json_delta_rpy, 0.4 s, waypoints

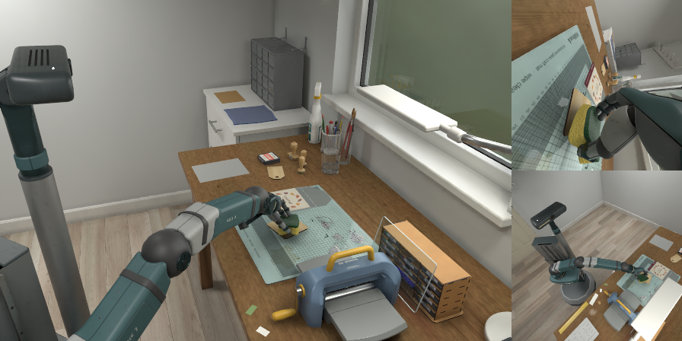R 129 821 58, 44 35 -83, -49 86 10, 59, tips 14 8 124, 21 84 126, 4 79 125. Camera 559 -225 851, -40 78 -47, 89 45 -1

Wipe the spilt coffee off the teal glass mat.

{"arm": {"position": {"x": -18.4, "y": 36.9, "z": -28.6}, "rotation": {"roll": 1.7, "pitch": 0.0, "yaw": 1.3}, "grip": 0.46, "thumb": {"thumb_x": 0.3, "thumb_y": 6.7, "thumb_z": 0.1}, "index": {"index_x": -0.3, "index_y": -5.9, "index_z": -0.3}, "middle": {"middle_x": 0.0, "middle_y": -0.3, "middle_z": -0.1}}}
